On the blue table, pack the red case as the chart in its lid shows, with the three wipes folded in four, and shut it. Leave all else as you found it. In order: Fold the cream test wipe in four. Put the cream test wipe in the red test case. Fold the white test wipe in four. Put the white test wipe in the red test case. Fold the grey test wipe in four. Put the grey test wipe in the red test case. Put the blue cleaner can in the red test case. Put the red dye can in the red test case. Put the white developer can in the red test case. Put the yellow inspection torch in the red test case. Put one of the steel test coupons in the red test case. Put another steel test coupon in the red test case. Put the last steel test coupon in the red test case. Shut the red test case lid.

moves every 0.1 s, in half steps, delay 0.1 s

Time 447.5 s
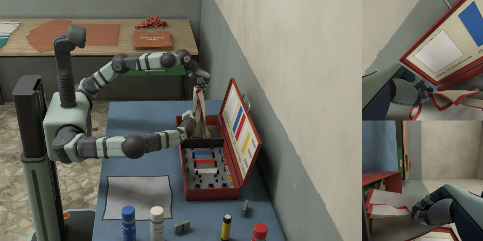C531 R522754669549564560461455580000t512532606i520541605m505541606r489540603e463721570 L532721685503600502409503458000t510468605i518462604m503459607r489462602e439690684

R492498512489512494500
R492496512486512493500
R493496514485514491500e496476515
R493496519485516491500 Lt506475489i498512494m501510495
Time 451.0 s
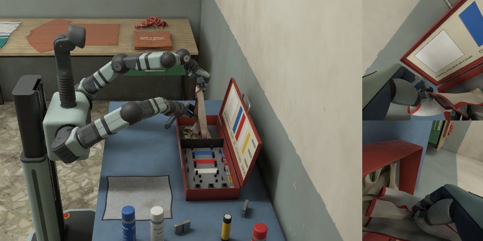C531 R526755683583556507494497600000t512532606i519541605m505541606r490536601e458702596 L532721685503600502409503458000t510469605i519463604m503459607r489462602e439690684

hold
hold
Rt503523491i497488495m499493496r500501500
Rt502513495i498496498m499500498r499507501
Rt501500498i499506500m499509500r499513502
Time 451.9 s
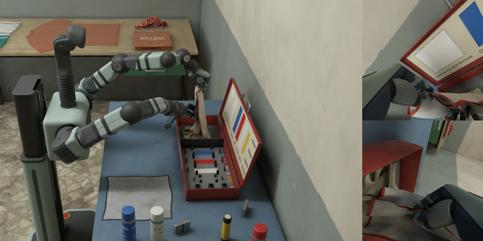C531 R526755683583556507494497600008t513529604i517548606m503551606r490548602e458702596 L532721685503600502409503458000t509469605i519463604m503459607r489462602e439690684

Rt500499500
Ri500499500
hold
hold
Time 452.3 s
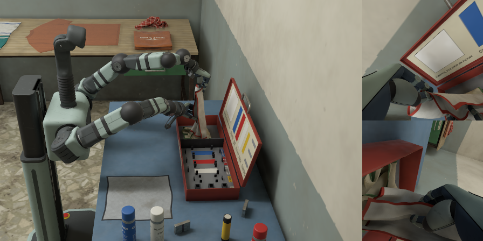C531 R526755683583556507494497600014t513526604i517553605m503552606r489552602e458702596 L532721685503600502409503458000t509469605i519463604m503459607r489462602e439690684

hold
hold
hold
hold
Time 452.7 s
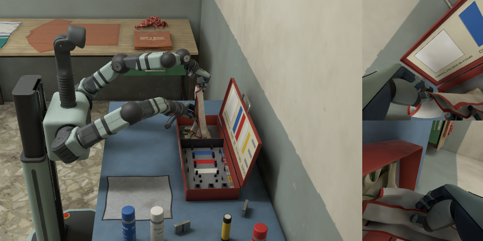C531 R526755683583556507494497600014t513526604i517553605m503552606r489552602e458702596 L532721685503600502409503458000t509469605i519463604m503459607r489462602e439690684

hold
hold
hold
hold
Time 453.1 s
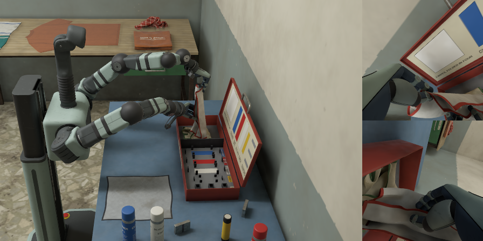C531 R526755683583556507494497600014t513526604i517553605m503552606r489552602e458702596 L532721685503600502409503458000t509469605i519463604m503459607r489462602e439690684

R490498498t500498500i500502500m500502499r500503500
R480494496t500495500i500505500m500506499r500506500
R475492494t500492500i500509500m500509499r500509500
R473492495t500489500i500511500m500511500r500510500e497496488
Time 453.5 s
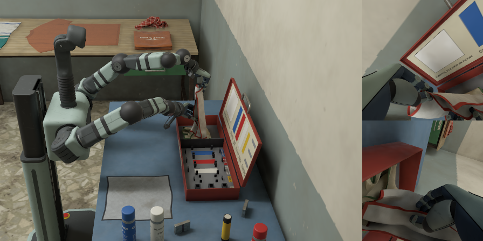C531 R524755683583556507494497600017t513524604i517554605m503554605r489555602e458701596 L532721685503600502409503458000t509469605i519463604m503459607r489462602e439690684

R471492496t500488500i500511500m500511500r500511500
R471492494t500488500i500511500m500511500r500512500
R471490494t500488500i500511500m500511500r500512500
R471490496t500491500i500509500m500509500r500509500
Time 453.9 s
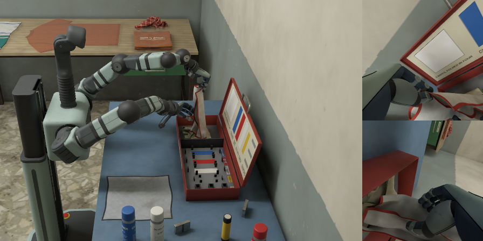C531 R518753681583556507494497600043t513512604i518567605m503567605r489568602e456698593 L532721685503600502409503458000t509469605i519463604m503459607r489462602e439690684

R473492495t500494500
R480494496
R488498499
R496498500
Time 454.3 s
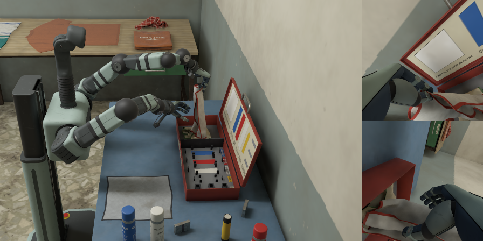C531 R513752680583556507494497600061t513503604i518576605m503576605r489576602e454696591 L531721685503600502409503458000t509469605i519463604m503459607r489462602e439690684

R497498499
hold
hold
R498500501 L496494500
Re509500500 L496486500e504492500
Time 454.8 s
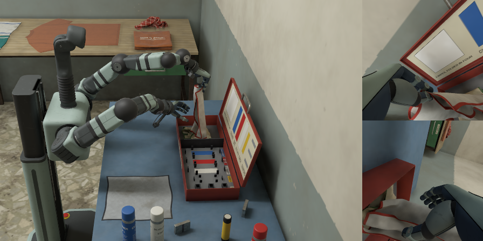C531 R513752680583556507494497600061t513502604i518576605m503576605r489576602e454695591 L532721685503600502409503458000t509469605i519463604m503459607r489462602e439690684

Re513494500 L496478502e504482500
Re512488503 L496472502e504474500
Re513486505 L497468499e506472499
Re515484504 L497464499e506468499
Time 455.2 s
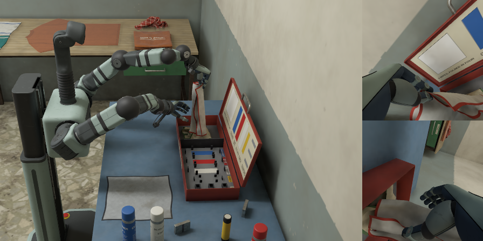C531 R513752680583556507494497600061t513502604i518576605m503576605r489576602e456694591 L531715685503600502409503458000t509469605i519463604m503459607r489462602e439686684

Re513484505 L496464500e504468500
Re513486505 L496466502e504472500
Re511488504 L496468502e504476500
Re509490505 L496474500e504480498
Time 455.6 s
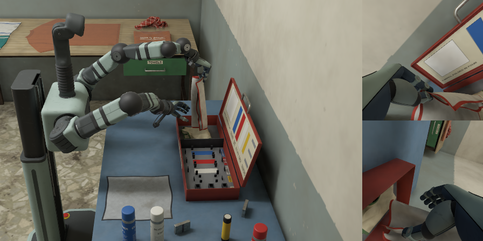C531 R513752680583556507494497600061t513502604i518576605m503576605r489576602e458689592 L532708685503600502409503458000t509469605i519463604m503459607r489462602e439678684

R497498499 L496482500e504488498
Le506498499
hold
L498498501
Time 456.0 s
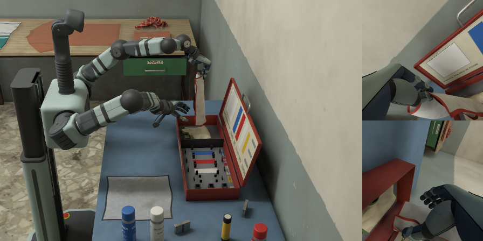C531 R513752680583556507494497600061t513502604i518576605m503576605r489576602e459687593 L531705685503600502409503458000t509469605i519463604m503459607r489462602e439674684

hold
hold
hold
hold
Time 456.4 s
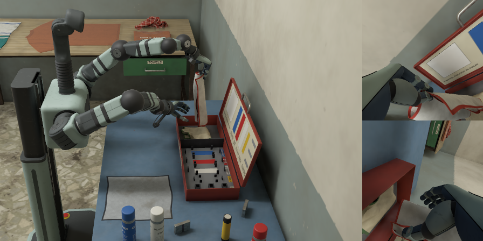C531 R513752680583556507494497600061t513502604i518576605m503576605r489576602e459687593 L532705685503600502409503458000t509469605i519463604m503459607r489462602e439674684

hold
hold
hold
hold
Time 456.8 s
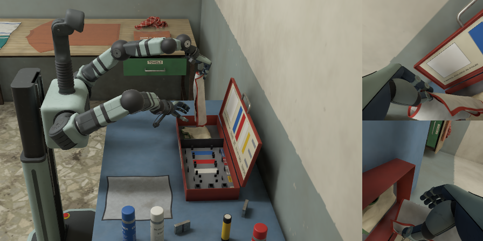C531 R513752680583556507494497600061t513502604i518576605m503576605r489576602e459687593 L532705685503600502409503458000t509469605i519463604m503459607r489462602e439674684

hold
hold
hold
hold
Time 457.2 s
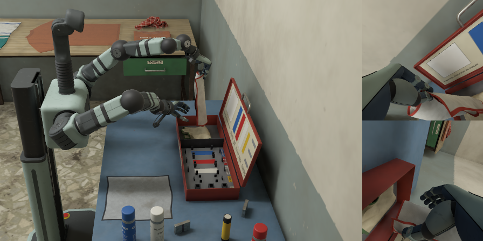C531 R513752680583556507494497600061t513502604i518576605m503576605r489576602e459687593 L532705685503600502409503458000t509469605i519463604m503459607r489462602e439674684

hold
hold
hold
hold
hold
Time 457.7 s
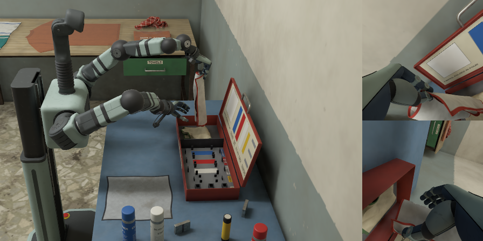C531 R513752680583556507494497600061t513502604i518576605m503576605r489576602e459687593 L532705685503600502409503458000t509469605i519463604m503459607r489462602e439674684

hold
hold
hold
hold
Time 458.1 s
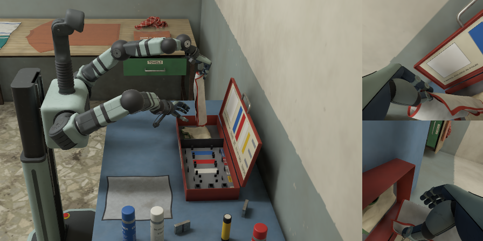C531 R513752680583556507494497600061t513502604i518576605m503576605r489576602e459687593 L532705685503600502409503458000t509469605i519463604m503459607r489462602e439674684

hold
hold
L496498500
R498488501e503494501 L496488500e502492499
R498472501e503476501 L496472500e503476501
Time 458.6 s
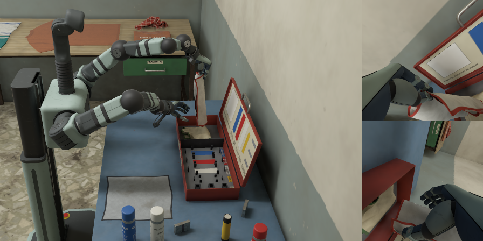C531 R513752680583556507494497600061t513502604i518576605m503576605r489576602e459687593 L532704685503600502409503458000t509469605i519463604m503459607r489462602e439674684

R496458500e502464499 L496460500e504464500
R496458500e503462501 L496460502e504464500
R498466501e503468501 L496466502e504470500
R498480501e503484501 L496482502e506486499
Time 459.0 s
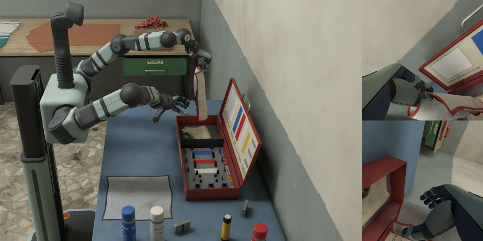C531 R513744680583556507494497600061t513502604i518576605m503576605r489576602e459680593 L532697685503600502409503458000t509469605i519463604m503459607r489462602e439666684

hold
hold
hold
hold
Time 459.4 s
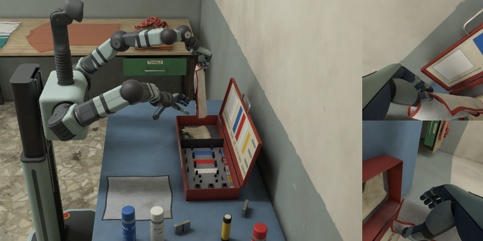C531 R513742680583556507494497600061t513502604i518576605m503576605r489576602e460678593 L532695685503600502409503458000t509469605i519463604m503459607r489462602e439664684

hold
L496498500
hold
hold
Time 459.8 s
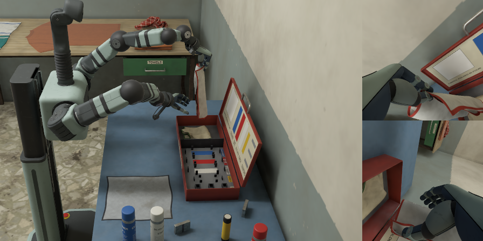C531 R513742680583556507494497600061t513502604i518576605m503576605r489576602e460678593 L531695685503600502409503458000t509469605i519463604m503459607r489462602e439664684

hold
hold
hold
hold
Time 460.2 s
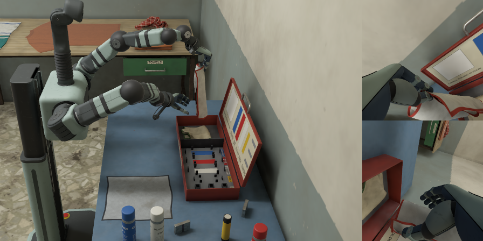C531 R513742680583556507494497600061t513502604i518576605m503576605r489576602e460678593 L532695685503600502409503458000t509469605i519463604m503459607r489462602e439664684

hold
R502502495499498494500t500504500i500496500m500497500r500498500
R507506490499498487500t500506500i500494500m500495500r500495500
R509508487500500485500i500494500
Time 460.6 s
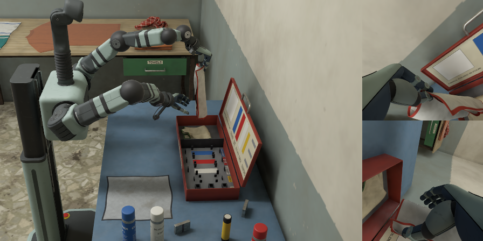C531 R513742680584554507493497600060t513503604i518576605m503576605r489576602e460678593 L531694685503600502409503458000t509469605i519463604m503459607r489462602e439664684

R509506487500500485500t500505500i500495500m500495500r500495500
R512506488499498483500t500501500i500499500m500500501r500495500
R514506491498498481500t500507500i500496500m500498500
R515508493500500485500t500501500i500499500r500499500
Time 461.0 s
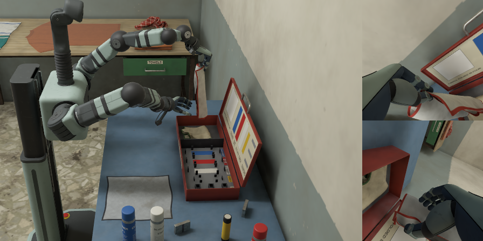C531 R516743677589544508492499600049t513508604i517569605m503570605r489570602e461680592 L532694685503600502409503458000t509469605i519463604m503459607r489462602e439664684

R516506497499500489500t500503500i500498500r500499500
R518504501500500491500t500510499i500494500m500496500
R519504502t499500500i500500501m500498500
R519504502500500496500t500498500i500501500
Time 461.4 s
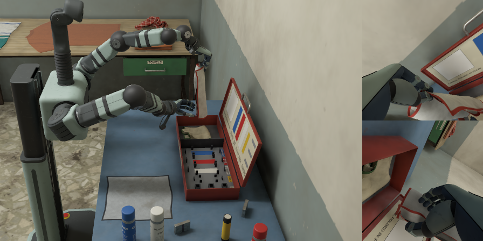C531 R520745676593536507492500600042t513513604i517566605m503569605r489568602e462682592 L532695685503600502409503458000t509469605i519463604m503459607r489462602e439664684

R521502502
R520502500501500497500
R518500501500500496500
R519500502
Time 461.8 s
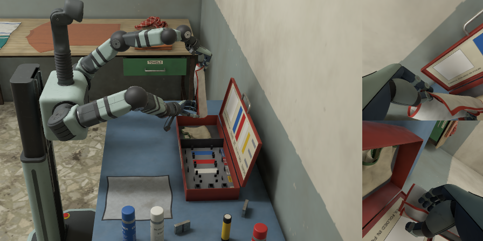C531 R525746677594533508492500600043t513511604i517567605m503567605r489568602e463685594 L532694685503600502409503458000t509469605i519463604m503459607r489462602e439664684

R517502503501500497500e507518501
R514502502501500497500
R513498499
R506498499
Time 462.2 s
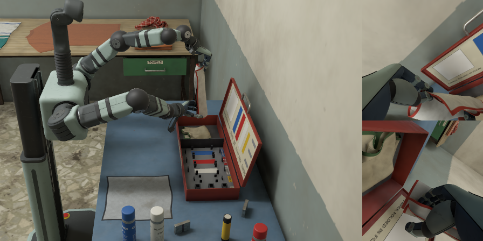C531 R530746677595531508492500600044t513511604i517567605m503567605r489568602e464687595 L532694685503600502409503458000t510469605i519463604m503459607r489462602e439664684

hold
hold
hold
hold
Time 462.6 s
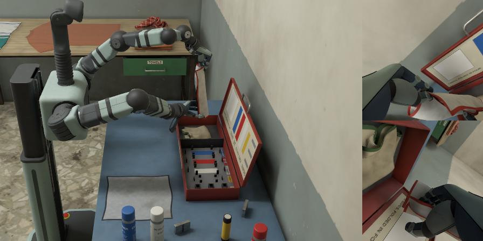C531 R531746677595531508492500600044t513511604i517567605m503567605r489568602e464688595 L532694685503600502409503458000t510469605i519463604m503459607r489462602e439664684

R498498501499500498500
hold
hold
hold
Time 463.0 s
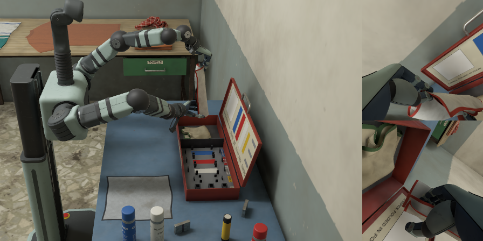C531 R531746677595530507492501600044t513511604i517567605m503567605r489568602e464688595 L532694685503600502409503458000t510469605i519463604m503459607r489462602e439664684

hold
hold
R497494499t500501500i500499500m500499500r500499500
R497490499t500505500i500496500m500496500r500495500
Ri500495500m500495500
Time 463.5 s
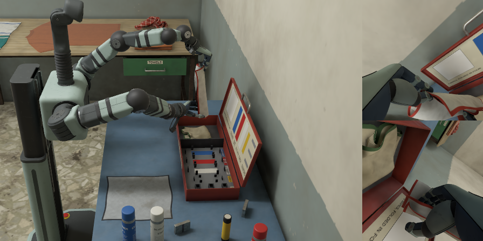C531 R531746677595530507492501600044t513511604i517567605m503567605r489568602e464687595 L532695685503600502409503458000t510469605i519463604m503459607r489462602e439664684

Rt500505500i500495500m500495500r500495500
Rt500504500i500495500m500495500r500494500
Rt500504500i500495500m500495500r500494500
Rt500504500i500495500m500495500r500494500
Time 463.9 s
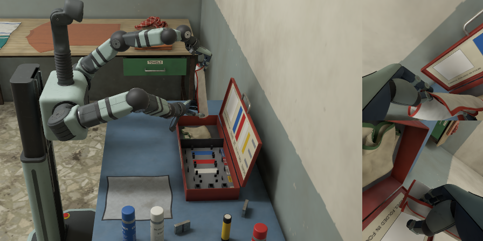C531 R531745677595530507492501600033t513516604i517562605m503562605r489562602e464687595 L532694685503600502409503458000t510469605i519463604m503459607r489462602e439664684

Rt500504500i500495500m500495500r500494500
Rt500504500i500495500m500495500r500494500
Rt500504500i500495500m500495500r500494500
Rt500504500i500495500m500495500r500494500
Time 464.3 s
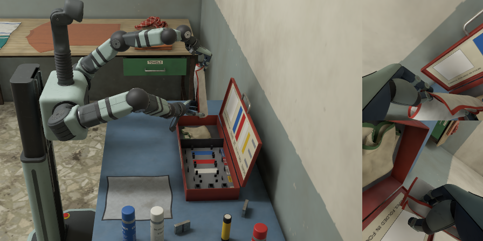C531 R531745677595530507492501600022t513521604i517556605m503556605r489554603e464687595 L532694685503600502409503458000t510469605i519463604m503459607r489462602e439664684

Rt500504500i500495500m500495500r500494500
Rt500504500i500495500m500495500r500494500
Rt500505500i500495500m500495500r500494500
Rt500505500i500495500m500495500r500494499
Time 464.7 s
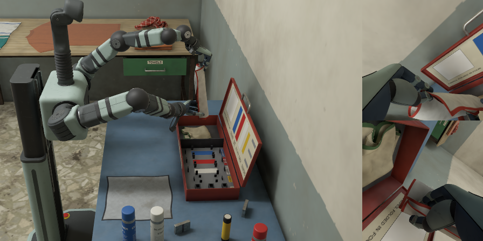C531 R531745677595530507492501600012t513525605i517550605m503550605r489547603e464687595 L532694685503600502409503458000t510469605i519463604m503459607r489462602e439664684

Rt500505500i500495500m500495500r500494499
Rt500505500i500494500m500495500r500495500
Rt500505500i500494499m500495500
Rt500505500i500494499m500495500
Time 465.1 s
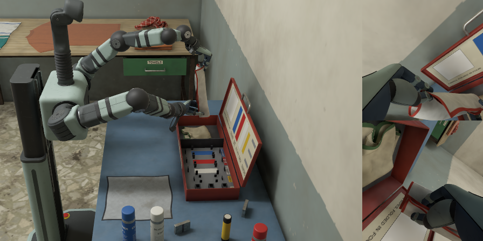C531 R531745677595530507492501600001t513531605i517544606m503544605r489540602e464687595 L532694685503600502409503458000t510469605i519463604m503459607r489462602e439664684

Rt500507499m500495499
Rt500506498i500496499m500497499
Rt501515495i499493497m501495497
Rt502521492i499489495m501493496
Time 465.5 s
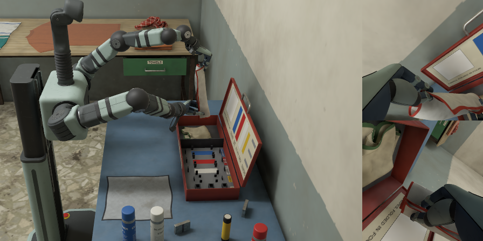C531 R531745677595530507492501600000t513530606i518542605m503542606r489539603e464687595 L532694685503600502409503458000t510469605i519463604m503459607r489462602e439664684

Rt502523491i498488494
Ri497488495
Ri495491496
Rt503520492
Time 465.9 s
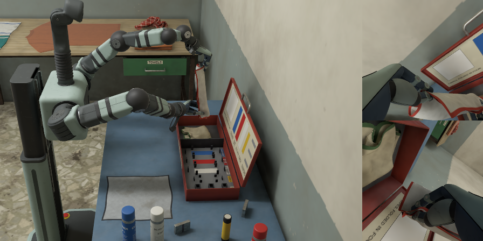C531 R531745677595530507492501600000t512533605i521539604m502541606r489539603e464687595 L532694685503600502409503458000t510469605i519463604m503459607r489462602e439664684

Ri499489495
hold
hold
R495502498502498504500 L498506501
